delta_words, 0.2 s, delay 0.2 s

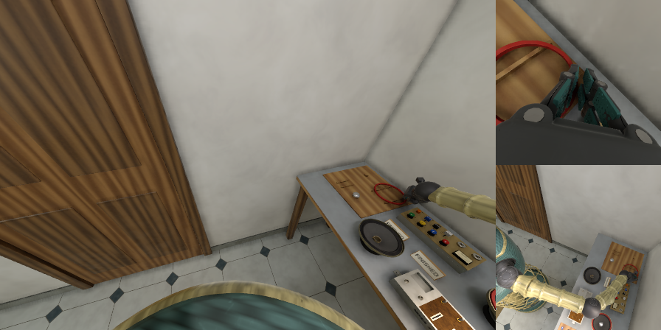R 889 726 581, 46 75 48, 73 0 -69, 12. Base. Camera 777, 0 65 76, 100 0 0

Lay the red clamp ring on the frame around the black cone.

R up 4 near 1 tipaway 0 close 6 B500500500
